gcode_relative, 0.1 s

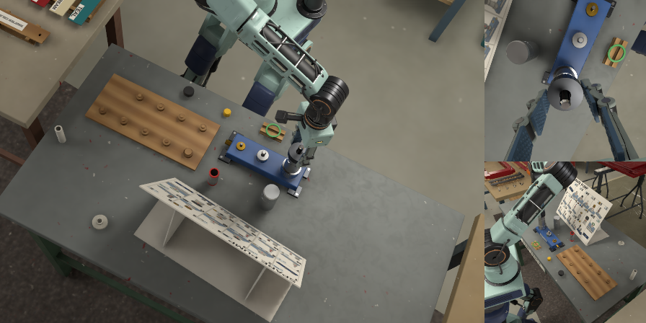R 297 391 169, 0 -1 -100, -62 -79 1, 53. Base. Camera 978 559 1495, -38 -18 -91, -64 75 12

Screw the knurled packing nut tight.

G91 G1 X0.0 Y0.0 Z0.0 A0.0 B-0.1 C-12.2 S44.4
